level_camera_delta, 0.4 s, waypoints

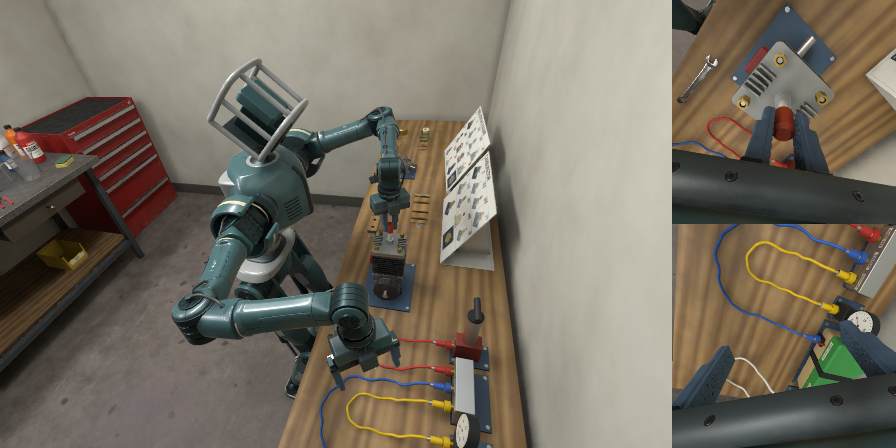R 4 683 355, 11 99 -4, 94 -9 32, 110. L 106 713 842, 1 100 0, 97 -1 24, 20. Base. Camera 992, -6 63 77, 100 9 0

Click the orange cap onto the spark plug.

R500500500 L500516500500500500480 B500500500
